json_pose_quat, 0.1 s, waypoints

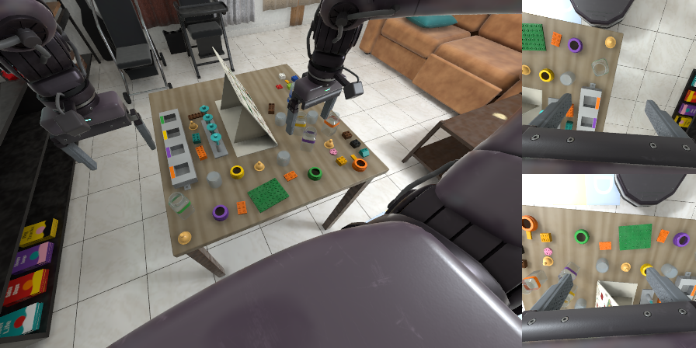R 418 -339 306, 4 2 -100, -7 100 2, 110. L 503 98 332, 0 0 -100, 0 100 0, 110. Base. Head -28 55. Camera 118 -36 653, 50 -27 -82, -47 -88 0
{"right": {"position": [0.418, -0.339, 0.306], "rotation": [0.021, -0.032, 0.999, 0.012], "gripper": 0.110}, "left": {"position": [0.503, 0.098, 0.332], "rotation": [0.001, 0.000, -1.000, -0.001], "gripper": 0.110}, "base": [0.000, 0.000, 0.000], "head": [-0.494, 0.966]}

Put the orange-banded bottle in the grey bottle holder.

{"right": {"position": [0.428, -0.367, 0.317], "rotation": [0.051, -0.076, 0.996, 0.017]}, "left": {"position": [0.502, 0.098, 0.332], "rotation": [0.000, 0.000, -1.000, -0.001]}}
